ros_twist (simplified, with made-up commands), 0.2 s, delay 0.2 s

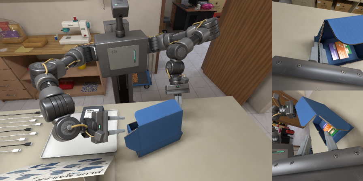R 652 -123 1063, -17 86 -49, 76 -20 -62, 40. L 608 179 1018, 70 -11 -71, -24 -97 -9, 2. Base. Camera 969 -145 1544, -71 19 -68, 27 96 -1

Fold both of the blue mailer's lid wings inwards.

right_twist: {linear: {x: 0.065, y: -0.032, z: 0.028}, angular: {x: -0.60, y: -1.31, z: 0.65}}
right_gripper: {position: 0.040}
left_twist: {linear: {x: 0.000, y: 0.000, z: 0.000}, angular: {x: 0.00, y: 0.00, z: 0.00}}
left_gripper: {position: 0.003}
cmd_vel: {linear: {x: 0.000, y: 0.000}, angular: {z: 0.00}}
